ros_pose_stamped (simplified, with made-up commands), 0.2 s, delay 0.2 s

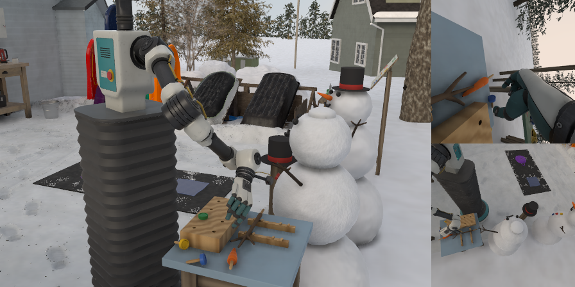R 10 -591 840, -52 20 -83, -44 -90 6, 32, tips 15 14 124, 16 79 126, 6 43 74, -10 40 66, -21 39 60. Base. Camera -805 -1447 1451, 63 72 -28, 75 -66 0
pose: {position: {x: 0.0101, y: -0.5912, z: 0.8402}, orientation: {x: -0.929, y: 0.225, z: 0.290, w: 0.037}}
gripper: {position: 0.0322}
thumb: {thumb_x: 0.0151, thumb_y: 0.0142, thumb_z: 0.1242}
index: {index_x: 0.0155, index_y: 0.0794, index_z: 0.1256}
middle: {middle_x: 0.0062, middle_y: 0.0434, middle_z: 0.0738}
ring: {ring_x: -0.0100, ring_y: 0.0402, ring_z: 0.0659}
little: {little_x: -0.0210, little_y: 0.0389, little_z: 0.0595}
base: {forward: 0.0000, left: 0.0000, turn_left: 0.000}

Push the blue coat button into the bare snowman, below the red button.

pose: {position: {x: -0.0755, y: -0.6028, z: 0.8161}, orientation: {x: -0.880, y: 0.347, z: 0.306, w: 0.108}}
gripper: {position: 0.0320}
thumb: {thumb_x: 0.0154, thumb_y: 0.0141, thumb_z: 0.1241}
index: {index_x: 0.0155, index_y: 0.0794, index_z: 0.1255}
middle: {middle_x: 0.0062, middle_y: 0.0434, middle_z: 0.0739}
ring: {ring_x: -0.0101, ring_y: 0.0400, ring_z: 0.0650}
little: {little_x: -0.0207, little_y: 0.0387, little_z: 0.0596}
base: {forward: -0.0001, left: -0.0001, turn_left: 0.000}
